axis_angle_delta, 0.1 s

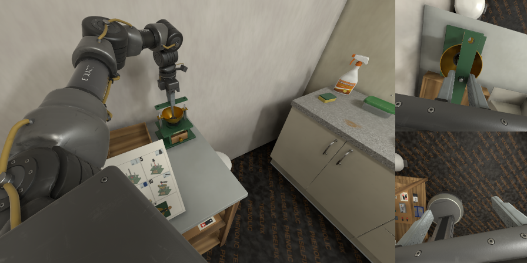R 516 -366 1165, 0 0 -100, 0 -100 0, 110. L 543 607 1045, 0 0 -100, -31 -95 0, 24. Base. Head 42 44. Camera 112 55 1519, 53 48 -70, 67 -74 0

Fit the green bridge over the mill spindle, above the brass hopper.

right position: 0.0 0.0 0.0
left position: 0.0 0.0 -1.6; rotation: -0.58 -0.52 0.62 0.1; gripper: 0.1
base: 0.0 0.0 0.0
